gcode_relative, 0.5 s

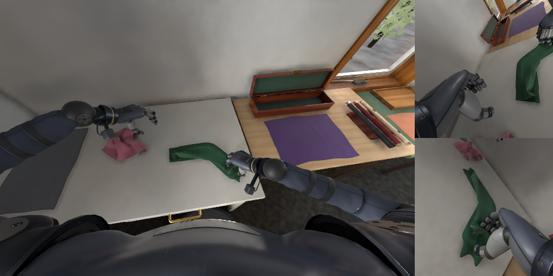R 354 -122 818, 7 7 -100, 70 71 10, 45, tips 14 14 124, 21 74 125, 4 74 125, -13 74 122, -27 77 109. L 474 250 977, 13 -12 -98, -70 69 -18, 50, tips 15 -14 124, 21 -79 125, 4 -79 125, -12 -79 122, -28 -82 109. Base. Head 0 57. Camera 119 0 1437, 55 0 -84, 0 -100 0

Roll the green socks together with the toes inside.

T1 G91 G1 X2.5 Y2.2 Z0.8 A0.0 B0.0 C0.0 S29.8
T1 M100 (thumb) 0.3 4.1 -0.1
T1 M100 (index) 0.0 -7.8 0.0
T1 M100 (middle) 0.0 -7.8 0.0
T1 M100 (ring) 0.0 -7.9 0.0
T1 M100 (little) -0.1 -7.6 0.0
T2 G91 G1 X0.0 Y0.0 Z0.0 A0.0 B0.0 C0.0 S50.3
